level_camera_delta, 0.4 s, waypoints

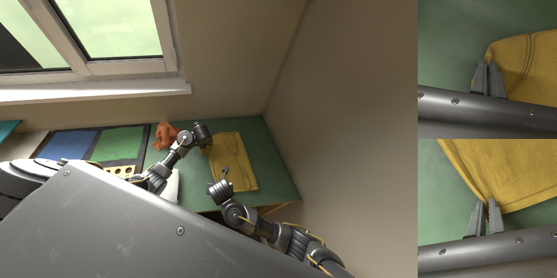R 50 699 220, 3 94 34, 100 0 -10, 7. L -41 699 480, -4 94 34, 99 0 12, 4. Base. Head 22 53. Camera 716, 0 80 60, 100 0 0

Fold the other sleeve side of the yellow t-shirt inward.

R502501500500500500499 L502501501500500500502 B500500500 E499500
